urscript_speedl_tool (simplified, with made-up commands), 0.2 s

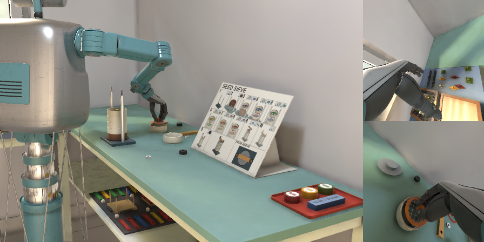R -117 448 2111, 1 100 0, 88 0 48, 7, tips 15 36 124, 24 57 125, 6 58 125. L -856 174 2189, 0 100 0, -28 0 -96, 96, tips 15 12 123, 24 -106 124, 7 -106 125. Base. Camera 1273, 0 21 98, 100 0 0

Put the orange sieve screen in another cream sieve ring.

right: speedl(in_tool([0.003, -0.003, 0.001, 0.00, 0.00, 0.00]), a=5)
right: rq_move(255)
right: set_thumb([0.000, 0.000, 0.000])
right: set_index([0.000, 0.000, 0.000])
right: set_middle([0.000, 0.000, 0.000])
left: speedl(in_tool([0.000, 0.000, 0.000, 0.00, 0.00, 0.00]), a=5)
left: rq_move(0)
left: set_thumb([0.000, 0.000, 0.000])
left: set_index([0.000, 0.000, 0.000])
left: set_middle([0.000, 0.000, 0.000])
set_base([0.000, 0.000, 0.00])
